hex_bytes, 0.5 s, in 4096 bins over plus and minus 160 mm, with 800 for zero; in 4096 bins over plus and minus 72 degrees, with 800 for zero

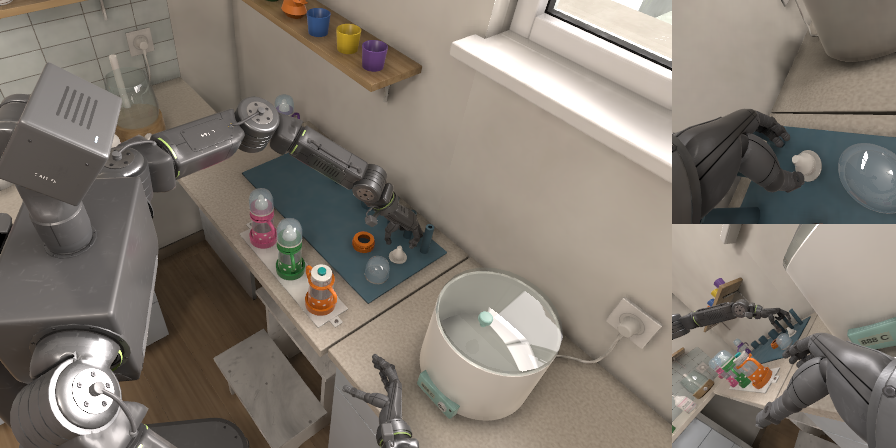R 101 937 494, -73 13 67, 68 0 74, 76, tips 13 -5 105, 18 83 105, 3 84 105, -10 84 102, -24 84 88. L 212 958 872, -1 100 -1, -100 -1 5, 44, tips 13 -11 104, 20 -67 105, 5 -67 105, -8 -34 55, -18 -33 50. Base. Camera 1028, 4 72 69, 100 -5 0

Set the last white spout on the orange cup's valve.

8037FD8038008008000E08008008008008008008008008008008008008008008007FF80989F80080080075B800800800800800800800800800800800800800800800800800800
